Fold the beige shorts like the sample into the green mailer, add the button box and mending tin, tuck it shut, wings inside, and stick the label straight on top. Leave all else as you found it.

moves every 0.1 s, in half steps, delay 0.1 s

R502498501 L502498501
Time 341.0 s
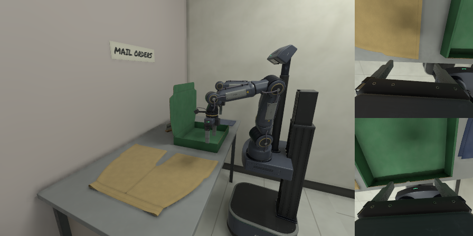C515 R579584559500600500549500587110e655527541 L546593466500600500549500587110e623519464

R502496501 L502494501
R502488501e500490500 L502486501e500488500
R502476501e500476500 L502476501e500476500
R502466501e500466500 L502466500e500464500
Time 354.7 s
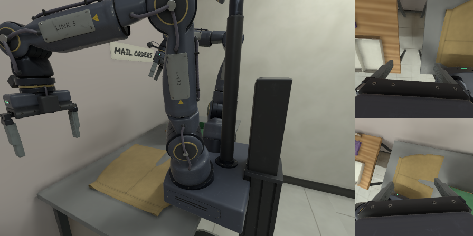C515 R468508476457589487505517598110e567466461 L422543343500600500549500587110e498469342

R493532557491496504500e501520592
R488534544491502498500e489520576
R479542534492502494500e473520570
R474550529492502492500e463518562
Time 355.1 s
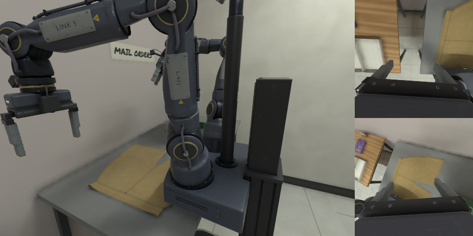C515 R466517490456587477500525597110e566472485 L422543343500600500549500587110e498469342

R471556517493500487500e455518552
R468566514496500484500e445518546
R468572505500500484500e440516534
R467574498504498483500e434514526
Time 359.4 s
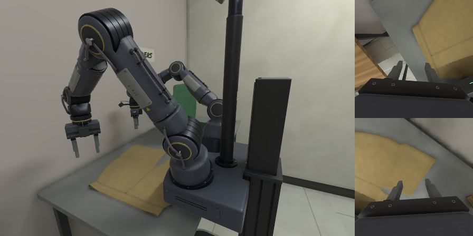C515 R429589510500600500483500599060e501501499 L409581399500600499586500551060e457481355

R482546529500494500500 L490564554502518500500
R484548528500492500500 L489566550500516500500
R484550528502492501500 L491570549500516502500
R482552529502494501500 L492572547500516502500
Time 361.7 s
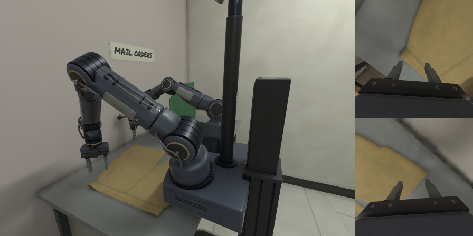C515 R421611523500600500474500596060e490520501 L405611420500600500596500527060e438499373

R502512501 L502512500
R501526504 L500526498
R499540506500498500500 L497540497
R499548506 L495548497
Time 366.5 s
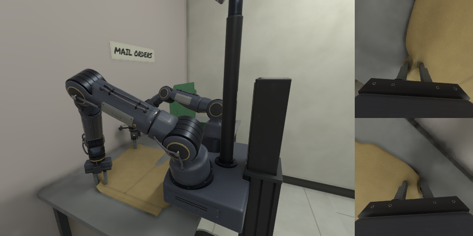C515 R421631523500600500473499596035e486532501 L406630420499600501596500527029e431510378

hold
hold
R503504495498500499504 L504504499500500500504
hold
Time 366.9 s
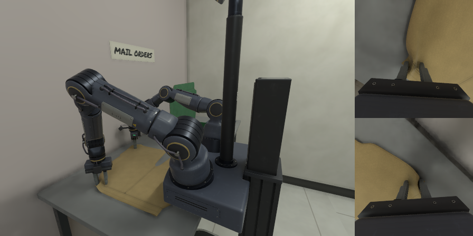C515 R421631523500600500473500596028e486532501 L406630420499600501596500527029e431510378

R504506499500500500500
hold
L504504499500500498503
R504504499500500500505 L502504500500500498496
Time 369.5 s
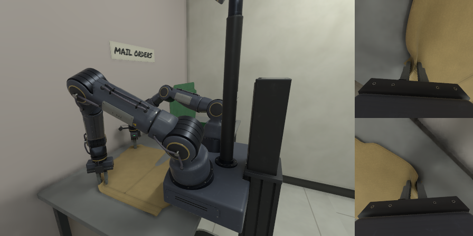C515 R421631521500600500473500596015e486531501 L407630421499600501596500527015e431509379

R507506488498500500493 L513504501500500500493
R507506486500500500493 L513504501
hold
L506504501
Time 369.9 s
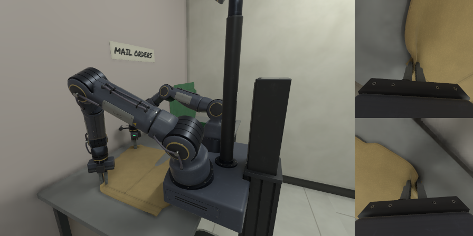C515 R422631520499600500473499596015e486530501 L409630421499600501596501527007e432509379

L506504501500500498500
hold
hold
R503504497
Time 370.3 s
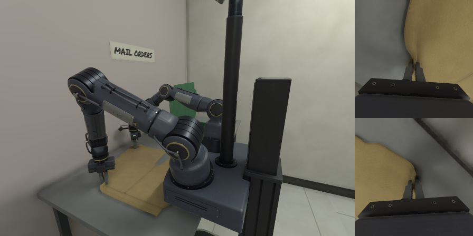C515 R422631520499600500473499596006e486530501 L409630421500600501596500527007e432509380

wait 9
R509492494 L506496499500502500500
R515480492 L508490498500504500500
R517464492500498498495 L508480498500506500500
R520452489 L510474498500508500500
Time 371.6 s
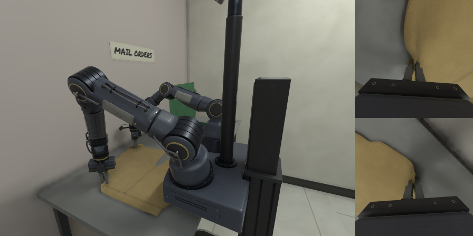C515 R423628519500600500472500596006e487527501 L410629421500600500597500525007e432508379

R524448486 L512474497500510500500
R526452488 L509474496500508500500
R526452488498498500500 L509476496500508498500
R528454487 L509478496500508498500
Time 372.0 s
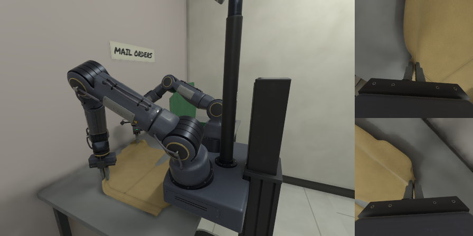C515 R429616516500600500471500596004e493514500 L412623420500600500598500518007e435503376

R529456485500498500500 L510480498500508500500
R529456485 L512480497500508500500
R532456486500498498500 L511480495500508500500
R534456486500496498500 L511480495500508500500
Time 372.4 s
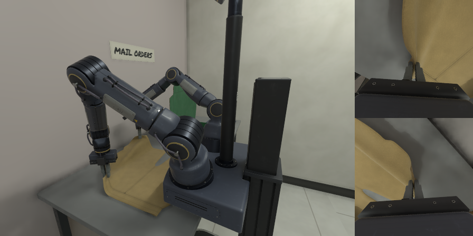C515 R435606513500600500470500595004e499503499 L414619420501600500599499512007e437500374

R533458484 L509482496500508500500
R535460484500498500500 L511482495500510500500
R537460483500498500500 L511482495500510500500
R537462483500496500500 L511484495498508500500
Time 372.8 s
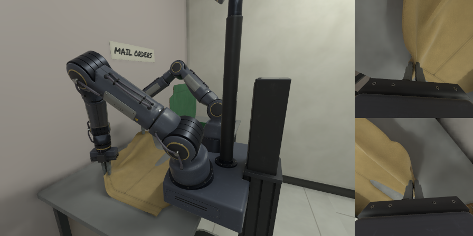C515 R441599510500600500468500595004e505497498 L415615419501600500600499506007e438498372

R537464481 L511486495498508500500
R537466481500496498500 L511484495500510500500
R539466481500494498500 L509484496500510500500
R541466482500494500500 L511486495500508500500
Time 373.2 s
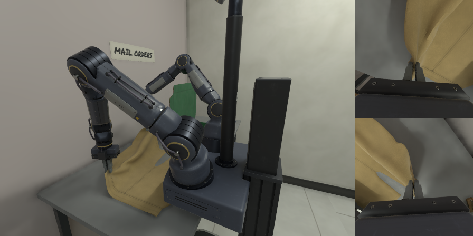C515 R449591506500600500465501594004e512489496 L417612418501600500600499499007e440496371

R541468482500496500500 L511488495500508500500
R541470480500496500500 L511488495500510502500
R533478482500496500500 L509490496500508500500
R524484488 L507494496500504500500
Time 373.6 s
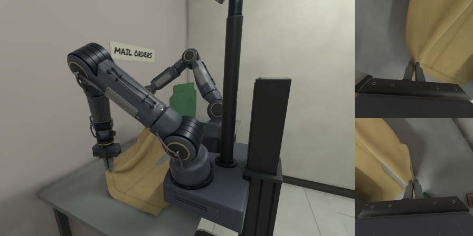C515 R458585502500600500462500593004e522482494 L420610418500600500600500492007e442494369

R513492495500498498500 L503496497500502500500
L502498500
hold
hold
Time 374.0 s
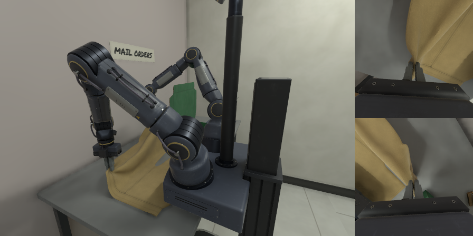C515 R460583501501600499461501592004e524481493 L420609417500600500600500490007e442493368

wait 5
B499500500
B492500500
B480500500
B466500500
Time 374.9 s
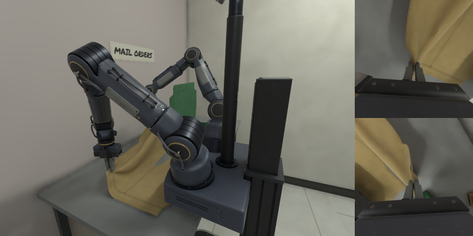C515 R463584499501600499461501592004e528480491 L423610416501600500600499490007e446493366

B453500500
B445500500
B441500500
B442500500
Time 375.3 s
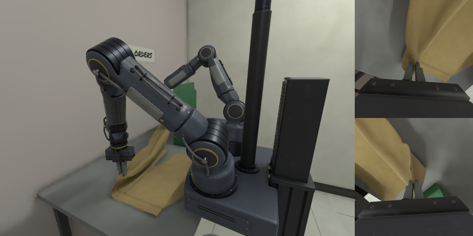C515 R481583489500600500461501592004e543480483 L441609406500600500600500490007e460493358

B445500500
B454500500
B463500499
B477500499
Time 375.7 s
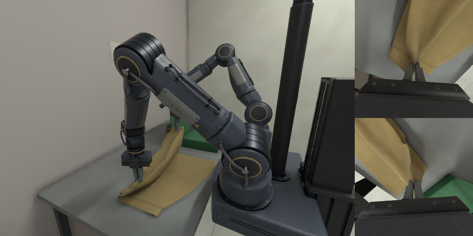C515 R500583478500600499461501592004e562481472 L460609395500600500600500490007e480493347

R498500500
hold
hold
hold
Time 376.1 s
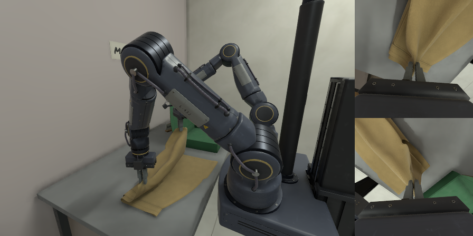C515 R503584477501600499461501592004e567481469 L463610394501600500600499490007e485493344

hold
hold
hold
hold
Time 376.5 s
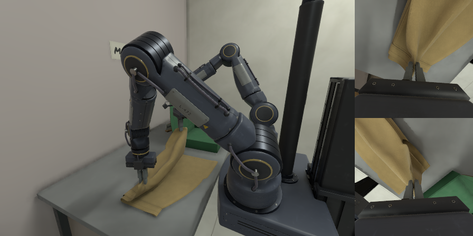C515 R503583476501600499461501592004e568481469 L463609393500600500600500490007e485493344

hold
hold
hold
hold
R495486503500496500500 L493490504500504500500
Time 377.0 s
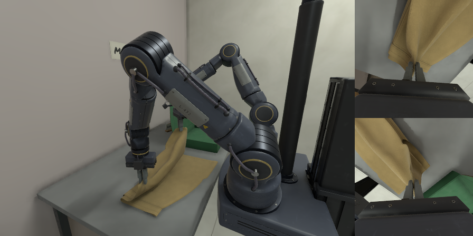C515 R503583476501600499461501592004e568481469 L463609393500600500600500490007e485493344

R485474508500490500500 L482482510500508500500
R478466511500486500500 L473478515500512500500
R474466512500482502500 L467476518500516500500
R472472513500480502500 L467480518500516502500
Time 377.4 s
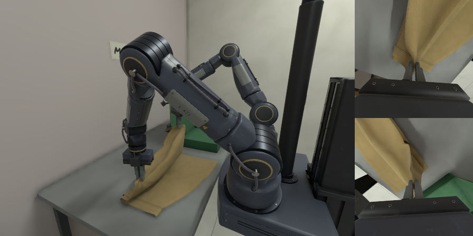C515 R500579478501600499456501590004e567481469 L459606395501600500599499485007e485494344

R473482515502482500500 L467484518500516502500
R473492517502482500500 L465488518500518500500
R471498515500480502500 L463492519500518500500
R473500515500480502500 L469494516500516500500
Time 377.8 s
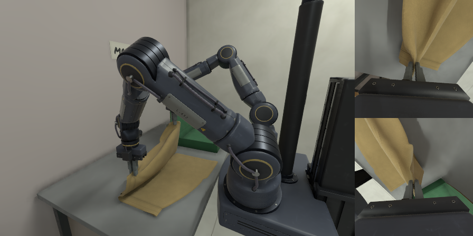C515 R493575482500600500442500581004e563484471 L451603400500600500595500470007e481498346

R480500511500482500500 L476496512500516502500
R491502504502482501500 L487498507501516504500
R502504500503482503500 L496500501501516506500
R511508495503482505500 L505502497501514506500
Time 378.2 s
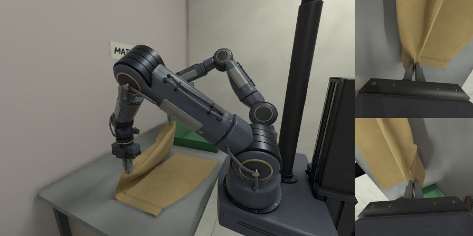C515 R489576484499600500431499572004e561486472 L446602403499600500591501459007e480500346

R517514494505482505500 L509504496503514505500
R522518491505482505500 L511506495503514505500
R526522488503482505500 L513508493504514507500
R528522487503484505500 L515510492502514508500
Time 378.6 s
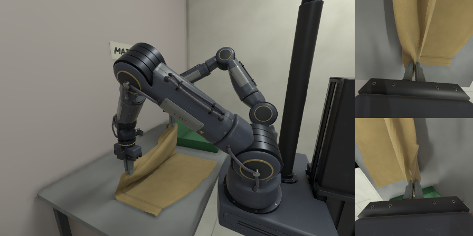C515 R492579482495600503422494562004e565484473 L448604402495600503586506449007e481498344

R530522487503482505500 L517510492501514506500
R528522487503482505500 L515508492503514505500
R528524487504482507500 L515510492503514505500
R528524487504482507500 L515510492505514505500
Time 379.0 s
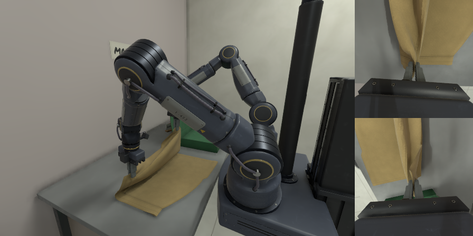C515 R497584480491599504415490552004e568482473 L450606400491599505581510442007e482497343

R528524487503482505500 L513508493505514505500
R528526487501482506500 L515508492505514505500
R530528487502484508500 L515510494505514505500
R532528486502484508500 L517510494505514505500
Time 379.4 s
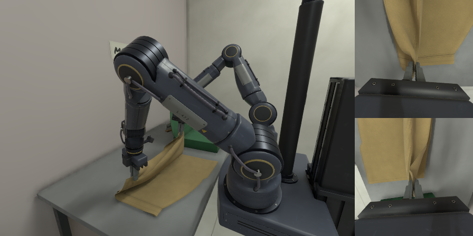C515 R504591477484599505409484538004e573481473 L453609399488599511572516433007e483496340

R532528486501482506500 L517510492505514505500
R532530488503482505500 L516512490505514505500
R530530489504482507500 L515512492505514505500
R530530487502482508500 L515512494505514505500
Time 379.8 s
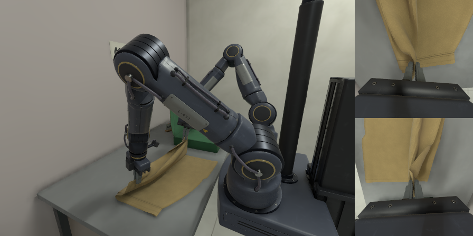C515 R511598474479598504406479526004e574481474 L457612397486598516564521426007e483496339

R530528487502484508500 L515510494505514505500
R530528487502484508500 L517510492507514504500
R530528487500482508500 L517512492507514504500
R530528487500482508500 L515512492507514504500
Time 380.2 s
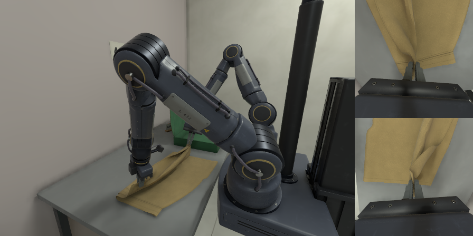C515 R517604471473596502405473513004e574481474 L460614396485596522555527421007e483495338

R530528487500484508500 L515512494507514504500
R529530485500484508500 L515512492507514504500
R529530485500484508500 L515512492507514504500e497504497
R529528485500482508500 L513512493507514504500e495506497
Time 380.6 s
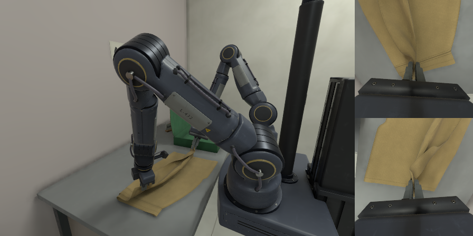C515 R523611468467594497406467501004e565482469 L463617395484594529545533417007e483496338

R528526487502484508500 L515512492509514504500e496506499
R523522493501488506500 L515510494507512503500e494508493
R518514496501492504500 L511508495504506501500e493512487
R512506497500496502500 L506504499e494508491
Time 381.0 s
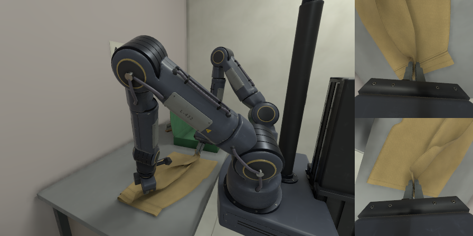C515 R528617466462592494408462491004e556485465 L465620393485592536536539415007e482497336

L504500499500502500500e498504499
Le498502500
hold
hold
